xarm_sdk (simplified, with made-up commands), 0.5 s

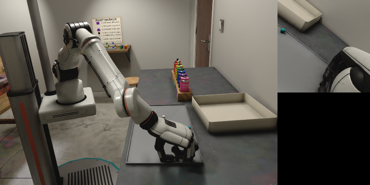R 421 -655 4, 9 -2 -100, 96 -28 9, 9, tips 24 45 154, 25 89 157, 9 62 105, -14 57 94, -30 55 85. Base. Camera 142 -1244 517, 23 90 -36, 96 -27 -6
arm.set_servo_cartesian([420.6, -655.4, 3.8, 174.8, -0.2, 73.9])
arm.set_gripper_position(58)
arm.move_thumb(24.4, 44.6, 154.5)
arm.move_index(24.7, 88.9, 156.7)
arm.move_middle(9.0, 61.6, 105.2)
arm.move_ring(-13.8, 57.0, 93.9)
arm.move_little(-30.1, 55.1, 84.8)
base.move(0.0, 0.0, 0.0)

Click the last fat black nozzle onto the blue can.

arm.set_servo_cartesian([419.6, -654.3, 1.6, 174.7, -0.1, 73.9])
arm.set_gripper_position(16)
arm.move_thumb(24.2, 48.8, 155.1)
arm.move_index(25.7, 83.9, 156.7)
arm.move_middle(8.8, 62.1, 105.1)
arm.move_ring(-13.9, 57.1, 93.9)
arm.move_little(-29.8, 55.1, 84.9)
base.move(0.0, -0.2, 0.0)
